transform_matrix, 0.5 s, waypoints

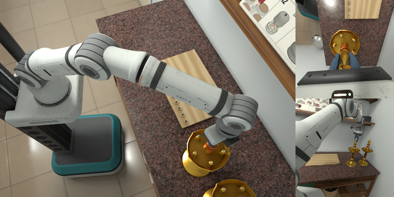R 679 -321 340, 0 0 -100, 93 37 0, 30. Base. Camera 456 -515 1060, 2 45 -89, 100 -8 -2
matrix: -0.373 0.928 -0.001 0.679 0.928 0.373 0.000 -0.321 0.000 -0.001 -1.000 0.340; gripper: 0.030
base: 0.000 0.000 0.000

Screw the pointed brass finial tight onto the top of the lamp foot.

matrix: 0.669 0.743 -0.001 0.678 0.743 -0.669 0.001 -0.320 0.000 -0.001 -1.000 0.340; gripper: 0.019
